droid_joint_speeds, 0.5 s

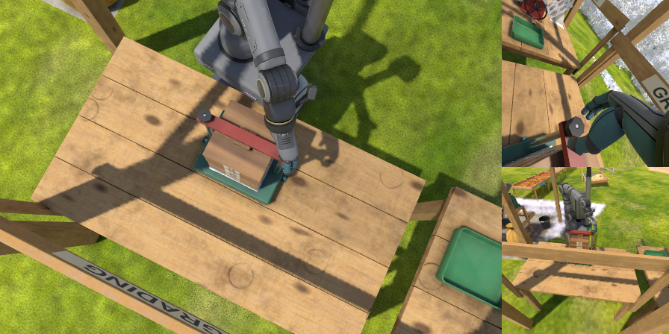R joints -77 -14 -24 116 -13 40 12, 311 304 365, 0 0 -100, 68 73 0, 43, tips 12 11 104, 18 67 105, 4 67 105. Torso joints 528. Base. Camera 501 324 1276, -13 -7 -99, -58 82 1

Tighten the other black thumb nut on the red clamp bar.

[-0.12, -0.16, -0.34, -0.15, 0.33, 0.28, -0.80, 0.47, 0.000, 0.000, 0.000, 0.000, 0.000, 0.000, 0.000, 0.000, 0.000, 0.000, 0.000, 0.000, 0.000]
